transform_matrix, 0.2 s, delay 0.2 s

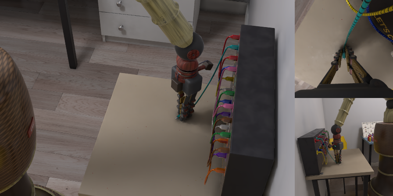R 644 178 779, -1 -1 -100, 64 -77 1, 12. Camera 603 -798 1878, -5 68 -73, 100 7 -1
matrix: 0.771 0.637 -0.005 0.644 0.637 -0.771 -0.012 0.178 -0.012 0.006 -1.000 0.779; gripper: 0.012

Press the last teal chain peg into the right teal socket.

matrix: 0.768 0.640 -0.008 0.643 0.640 -0.768 -0.013 0.178 -0.014 0.005 -1.000 0.783; gripper: 0.000
